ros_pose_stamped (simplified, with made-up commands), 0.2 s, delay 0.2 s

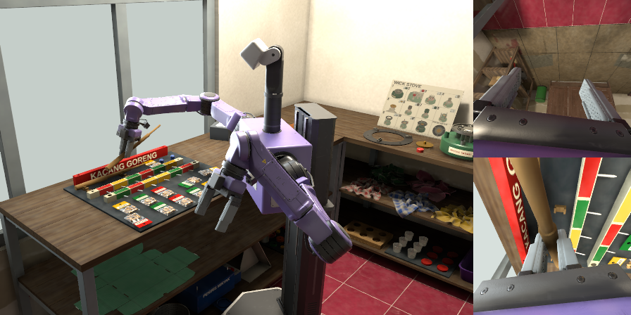R 567 -445 887, 26 4 -96, -72 67 -17, 21. L 356 445 1032, 47 17 -87, -34 94 0, 94. Base. Camera 551 1470 1621, -23 -90 -37, -97 24 1
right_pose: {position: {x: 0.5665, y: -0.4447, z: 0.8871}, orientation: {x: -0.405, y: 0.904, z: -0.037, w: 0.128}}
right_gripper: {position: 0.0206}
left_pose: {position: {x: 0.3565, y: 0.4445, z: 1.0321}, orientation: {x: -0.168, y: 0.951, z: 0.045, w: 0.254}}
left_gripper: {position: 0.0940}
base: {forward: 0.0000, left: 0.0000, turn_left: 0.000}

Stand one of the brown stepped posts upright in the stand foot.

right_pose: {position: {x: 0.5256, y: -0.4753, z: 0.9100}, orientation: {x: -0.453, y: 0.885, z: -0.083, w: 0.069}}
right_gripper: {position: 0.0000}
left_pose: {position: {x: 0.3563, y: 0.4444, z: 1.0323}, orientation: {x: -0.168, y: 0.951, z: 0.045, w: 0.255}}
base: {forward: -0.0002, left: 0.0000, turn_left: 0.000}
